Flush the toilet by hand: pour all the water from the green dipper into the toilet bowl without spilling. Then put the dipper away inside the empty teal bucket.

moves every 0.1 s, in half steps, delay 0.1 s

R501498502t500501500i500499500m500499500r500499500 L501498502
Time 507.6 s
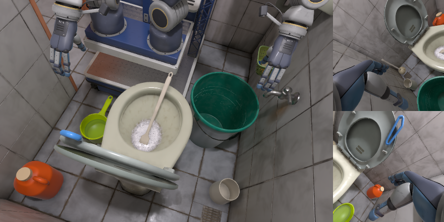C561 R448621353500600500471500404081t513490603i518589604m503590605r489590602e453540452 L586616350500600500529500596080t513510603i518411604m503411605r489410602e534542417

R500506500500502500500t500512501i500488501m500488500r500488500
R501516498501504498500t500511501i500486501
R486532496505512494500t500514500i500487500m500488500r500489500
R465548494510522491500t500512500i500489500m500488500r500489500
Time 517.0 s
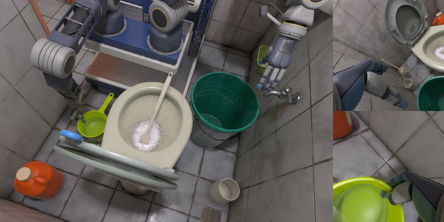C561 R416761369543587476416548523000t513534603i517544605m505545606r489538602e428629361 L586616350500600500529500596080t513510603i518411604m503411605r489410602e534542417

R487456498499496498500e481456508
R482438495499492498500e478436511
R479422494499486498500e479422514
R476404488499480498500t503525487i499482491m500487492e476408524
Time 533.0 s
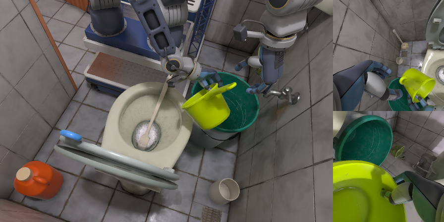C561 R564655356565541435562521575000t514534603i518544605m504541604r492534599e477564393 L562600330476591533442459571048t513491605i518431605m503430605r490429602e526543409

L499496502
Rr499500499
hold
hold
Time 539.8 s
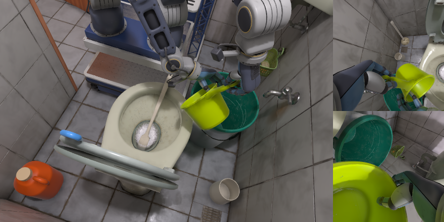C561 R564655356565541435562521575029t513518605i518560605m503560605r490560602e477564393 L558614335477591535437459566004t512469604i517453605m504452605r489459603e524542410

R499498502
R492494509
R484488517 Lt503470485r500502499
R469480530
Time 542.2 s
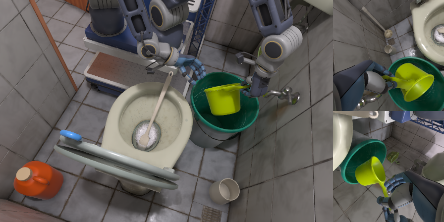C561 R545651367565542437562519576029t513519605i518560605m503560605r490560602e467554402 L584644356491583554475445580004t512469604i517454605m504452605r489460602e539547402

hold
hold
hold
hold
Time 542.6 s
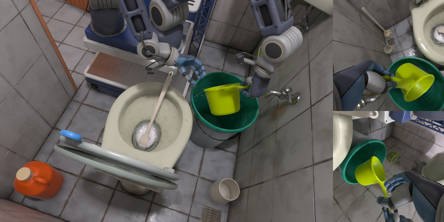C561 R545651367565542437562519576029t513519605i518560605m503560605r490560602e467554402 L584643356491583554475445580004t512469604i517454605m504452605r489460602e539547403

hold
hold
hold
hold
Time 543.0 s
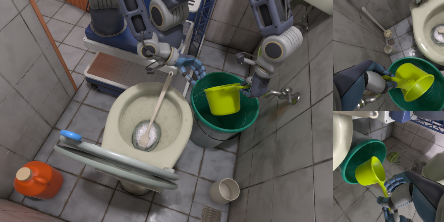C561 R545651367565542437562519576029t513519605i518560605m503560605r490560602e467554402 L584643356491583554475445580004t512469604i517454605m504452605r489460602e539547403

hold
hold
hold
hold
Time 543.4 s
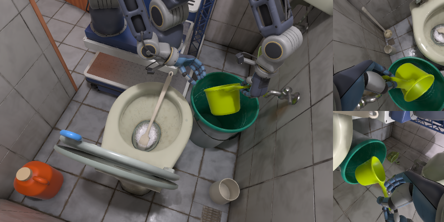C561 R545651367565542437562519576029t513519605i518560605m503560605r490560602e467554402 L584643356491583554475445580004t512469604i517454605m504452605r489460602e539547403

hold
hold
hold
hold
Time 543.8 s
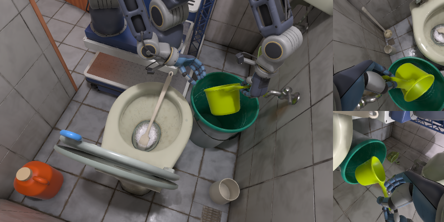C561 R545651367565542437562519576029t513519605i518560605m503560605r490560602e467554402 L584643356491583554475445580004t512469604i517454605m504452605r489460602e539547403

Lt504470484m500513493
hold
hold
hold
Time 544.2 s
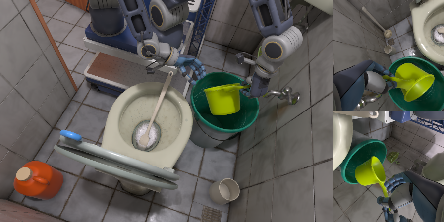C561 R545651367565542437562519576029t513519605i518560605m503560605r490560602e467554402 L584643356491583554475445580004t513469604i517454605m506453605r489460602e539547403

hold
hold
hold
hold
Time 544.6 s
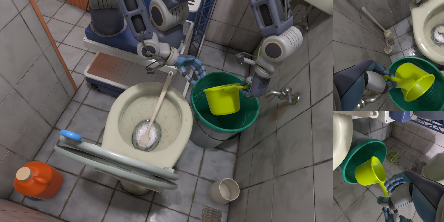C561 R545651367565542437562519576029t513519605i518560605m503560605r490560602e467554402 L584643356491583554475445580004t513469604i517454605m506453605r489460602e539547403

hold
hold
hold
hold
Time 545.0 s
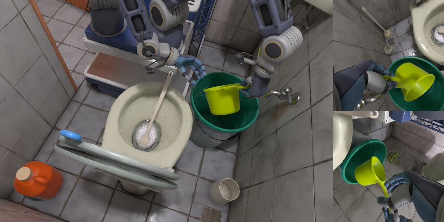C561 R545651367565542437562519576029t513519605i518560605m503560605r490560602e467554402 L584643356491583554475445580004t513469604i517454605m506453605r489460602e539547403

hold
hold
Lt504470485m498514492r500499500
hold
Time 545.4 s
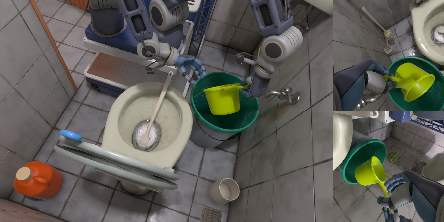C561 R545651367565542437562519576029t513519605i518560605m503560605r490560602e467554402 L584643356491583554475445580004t513469604i517454605m506453605r489460602e539547403

L501500502
L502510506500504500500m497515492
L505526509502508499500
L508550512506512498500t504469484i499519491m498513493
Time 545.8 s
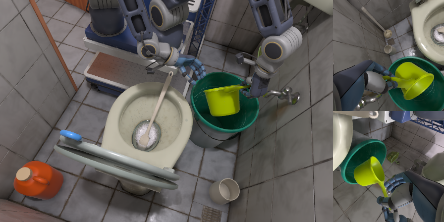C561 R545651367565542437562519576029t513519605i518560605m503560605r490560602e467554402 L585645356492583555476445580003t513470604i517454605m504454605r489459602e540547402

L509570516508516498500m502507497
L508588519506518498500i499520490m502503499e540526467
L505598517506518498500t502469484m502504498e545532462
L502602514506516498500m501508495
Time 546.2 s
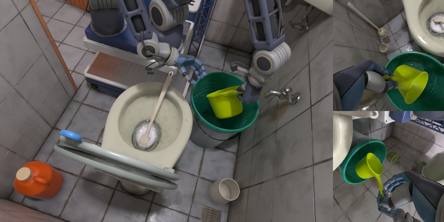C561 R545651367565542437562519576029t513519605i518560605m503560605r490560602e467554402 L587659359499581559484442580003t514470604i517453606m503454605r489459602e545551397

L501602512506514498500
L501600510504510499500t503470485i498519491m501511495
L501600510502508499500
L498600509502506501500
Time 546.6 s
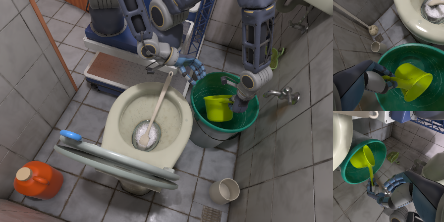C561 R545651367565542437562519576029t513519605i518560605m503560605r490560602e467554402 L587684362506578562492439579004t513469604i518453606m502453605r489459602e557564383

L498600507502506501500i499521489m502509495
L497600505502504499500
L497598505502504499500
L499594504
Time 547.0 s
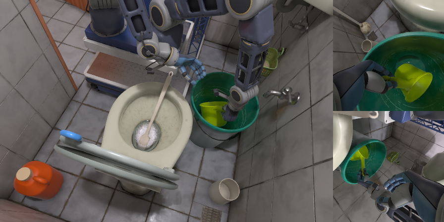C561 R545651367565542437562519576029t513519605i518560605m503560605r490560602e467554402 L587706363508577563495437577003t513470604i517453605m502453605r489459602e564579372

L499586504
L499574502
L499562502500502500500
L498548501
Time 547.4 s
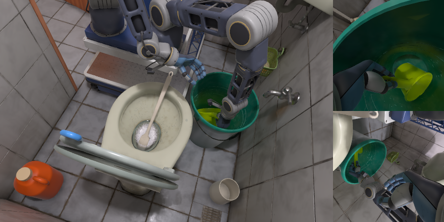C561 R545651367565542437562519576029t513519605i518560605m503560605r490560602e467554402 L587724364508577564496437577003t513470604i517454605m502453605r489459602e569594365

L498536501
L500522500t502470485i499520490m501510495
L501512502
hold
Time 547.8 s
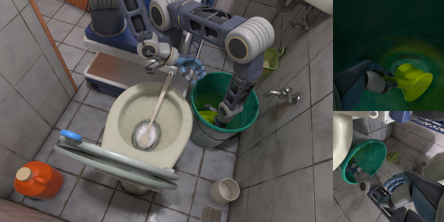C561 R545651367565542437562519576029t513519605i518560605m503560605r490560602e467554402 L587730364508577563497437577003t513470605i517454605m502454605r489459602e569599363

L499506504t502469484m502508496
hold
hold
Lt502475489i500516493m501507497
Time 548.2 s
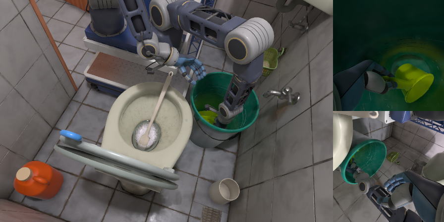C561 R545651367565542437562519576029t513519605i518560605m503560605r490560602e467554402 L587730363509577563497437577004t512470605i517454605m503454605r489459602e569599363

Lt501490497i500506498m500503499
Lt500501500i501499500m499500500r500499500
Lt500503500i501497500m499497500r500497500
Lt500504500i500495500m500495500r500495500
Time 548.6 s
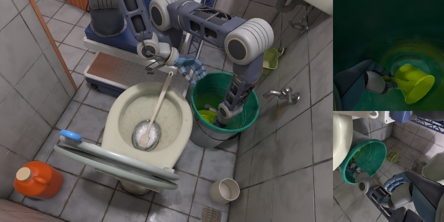C561 R545651367565542437562519576029t513519605i518560605m503560605r490560602e467554402 L587731364509577564497437577007t512473605i517453605m502453605r489459602e569599363

Lt501510499i500487500m500488500r500484501
Lt501508499i501489500m501490500r500486500
Lt501505500i501493500r500491500
Lt500501500r500495499
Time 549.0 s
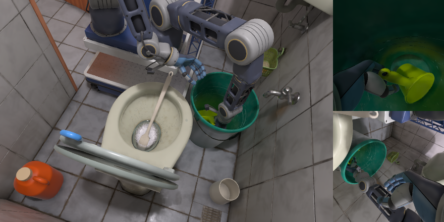C561 R545651367565542437562519576029t513519605i518560605m503560605r490560602e467554402 L587731364508577564497436577026t513481604i517442605m503442605r489444602e570599363

Lt500499500r500497500
Lt500499500
hold
hold
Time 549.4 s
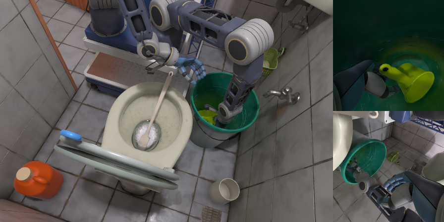C561 R545651367565542437562519576029t513519605i518560605m503560605r490560602e467554402 L587731364508577564497436577027t513481604i517441605m503441605r489441602e570599363

L501492502
L501482502
L500466500
L500452500
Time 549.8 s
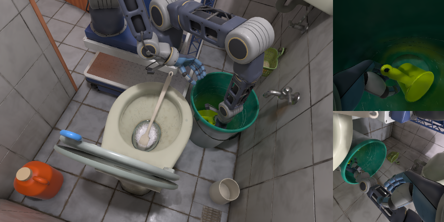C561 R545651367565542437562519576029t513519605i518560605m503560605r490560602e467554402 L587729364508577564497436577027t513481604i517441605m503441605r489441602e569596364

L500432500
L500416500
L502402499
L502394499
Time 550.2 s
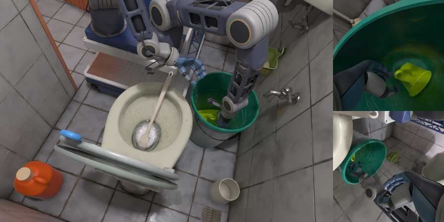C561 R545651367565542437562519576029t513519605i518560605m503560605r490560602e467554402 L587714364509577563497437577027t513481604i517441605m503441605r489441602e565581370

L502392499
L502392501
L504390501
L502392501
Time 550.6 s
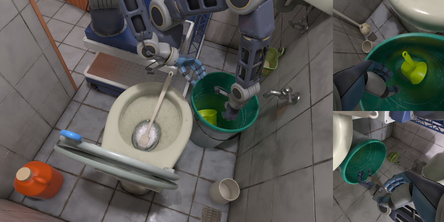C561 R545651367565542437562519576029t513519605i518560605m503560605r490560602e467554402 L588691364509577563496437577027t513481604i517441605m503441605r489441602e558565382

L502402501
L503414503
L501436502
L501460502
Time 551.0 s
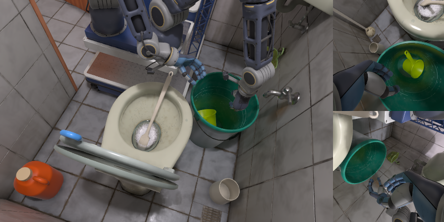C561 R545651367565542437562519576029t513519605i518560605m503560605r490560602e467554402 L588671364509577563497437577027t513481604i517441605m503441605r489441602e551555392

L501482502
hold
hold
L500498500
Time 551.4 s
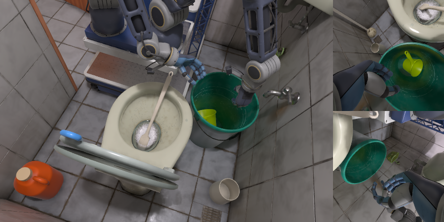C561 R545651367565542437562519576029t513519605i518560605m503560605r490560602e467554402 L588668364508577564497436577027t513481604i517441605m503441605r489441602e550554393

hold
hold
L500498500
hold
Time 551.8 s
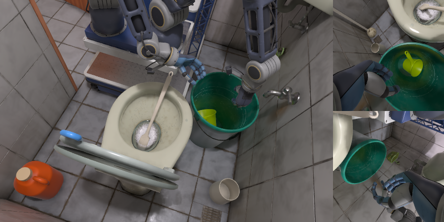C561 R545651367565542437562519576029t513519605i518560605m503560605r490560602e467554402 L588668364508577564497436577027t513481604i517441605m503441605r489441602e550554393

L500498500
hold
hold
hold
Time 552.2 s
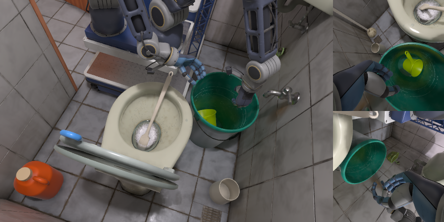C561 R545651367565542437562519576029t513519605i518560605m503560605r490560602e467554402 L588668364508577564497436577027t513481604i517441605m503441605r489441602e550554393

hold
hold
hold
hold
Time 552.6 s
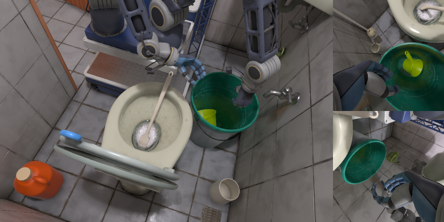C561 R545651367565542437562519576029t513519605i518560605m503560605r490560602e467554402 L588668364508577564497436577027t513481604i517441605m503441605r489441602e550554393

hold
hold
hold
hold
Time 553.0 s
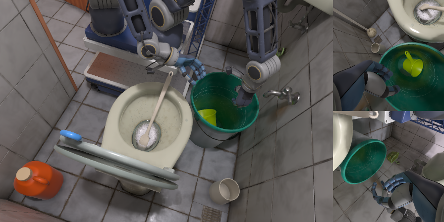C561 R545651367565542437562519576029t513519605i518560605m503560605r490560602e467554402 L588668364508577564497436577027t513481604i517441605m503441605r489441602e550554393

hold
hold
hold
hold
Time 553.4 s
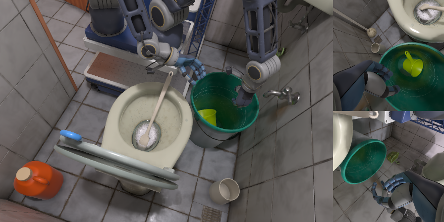C561 R545651367565542437562519576029t513519605i518560605m503560605r490560602e467554402 L588668364508577564497436577027t513481604i517441605m503441605r489441602e550554393

done
